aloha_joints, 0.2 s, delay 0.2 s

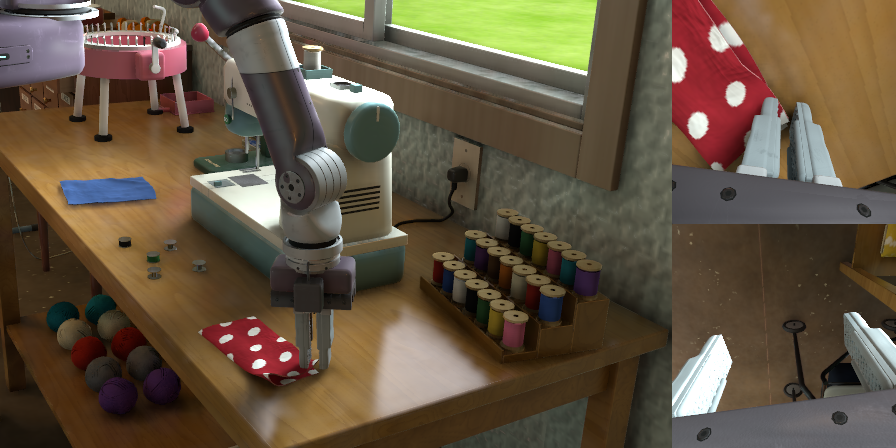R joints -14 24 25 106 0 25 15, 405 -100 1009, 0 0 -100, 0 100 0, 94. L joints 14 66 46 40 -3 25 -60, 495 305 768, 4 4 -100, 75 66 5, 13. Torso joints 816. Camera 1231 -336 1299, -70 63 -35, 66 75 4
[0.249, 1.145, 0.800, 0.706, -0.060, 0.441, -1.048, 0.14, -0.252, 0.419, 0.431, 1.851, -0.002, 0.440, 0.254, 1.00, 0.816]

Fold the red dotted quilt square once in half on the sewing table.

[0.243, 1.129, 0.819, 0.725, -0.050, 0.428, -1.051, 0.00, -0.252, 0.420, 0.430, 1.851, -0.002, 0.441, 0.254, 1.00, 0.816]
